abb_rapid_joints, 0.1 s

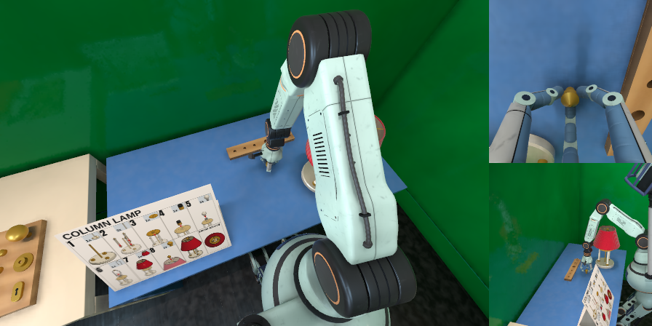R joints 6 44 116 4 12 18, 403 -50 27, 0 0 -100, 88 -48 0, 23, tips 0 -21 146, 17 9 146, -16 9 146. Torso joints 280. Base. Head -18 61. Camera 35 189 793, 46 -15 -87, -31 -95 0
MoveAbsJ [6.5,44.1,115.7,3.9,12.4,18.1], vmax, fine, tool0;
g_MoveTo 23.1;
Set_thumb [0.0,-20.5,146.3];
Set_index [17.0,9.4,146.4];
Set_middle [-16.2,9.4,146.4];
Set_torso [279.9];
Set_base [0.0,0.0,0.0];
Set_head [-18.3,60.7];

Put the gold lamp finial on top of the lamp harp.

MoveAbsJ [6.6,38.2,117.7,3.0,16.3,19.0], vmax, fine, tool0;
g_MoveTo 8.3;
Set_thumb [0.0,-14.1,143.6];
Set_index [7.6,4.7,141.9];
Set_middle [-6.5,3.6,141.3];
Set_head [-18.1,60.7];
